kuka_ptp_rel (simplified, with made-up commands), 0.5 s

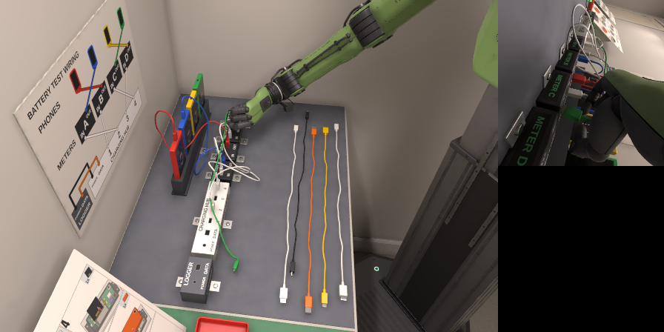R joints -16 40 42 55 -33, 348 -547 61, 79 -51 -34, 58 80 14, 10, tips 16 29 106, 18 63 109, 6 45 63, -10 43 55. Torso joints 883. Base. Camera 720 280 824, -33 -61 -73, -88 47 0

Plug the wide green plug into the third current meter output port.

PTP_REL {A1 -0.31, A2 0.36, A3 0.56, A4 -0.10, A5 -0.25}
GRIP(10.3)
SET_thumb({thumb_x 1.0, thumb_y 0.1, thumb_z 0.1})
SET_index({index_x -0.9, index_y 2.5, index_z -1.4})
SET_middle({middle_x 0.0, middle_y -0.7, middle_z 8.4})
SET_ring({ring_x 0.0, ring_y -2.8, ring_z 8.1})
